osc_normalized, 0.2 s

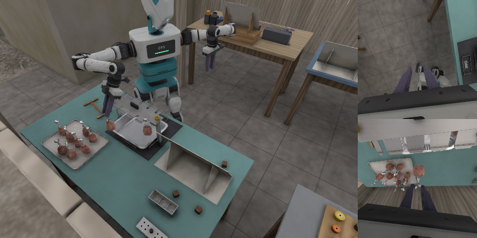R 473 -473 298, 11 -45 -89, 97 24 0, 24. L 340 269 300, 0 0 -100, 33 -94 0, 38. Base. Camera 1418 -487 1091, -64 31 -70, 44 90 -1

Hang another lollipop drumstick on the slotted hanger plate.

[0.157, 0.316, -0.022, -0.002, -0.012, 0.157, 0.69, 0.000, 0.000, 0.000, 0.000, 0.000, 0.000, 0.40, 0.000, 0.000, 0.000]
